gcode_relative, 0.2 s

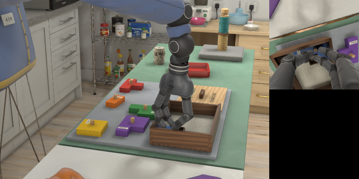R 792 -270 80, -8 4 -100, -90 43 9, 7, tips 0 -13 176, 15 23 178, -15 9 176. Camera 889 -1516 643, -16 93 -34, 98 17 0

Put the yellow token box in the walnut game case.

G91 G1 X-2.9 Y1.2 Z30.4 A0.0 B0.0 C-0.2 S28.7
M100 (thumb) 0.0 -7.8 0.5
M100 (index) 0.0 3.0 0.0
M100 (middle) 0.0 8.4 0.5
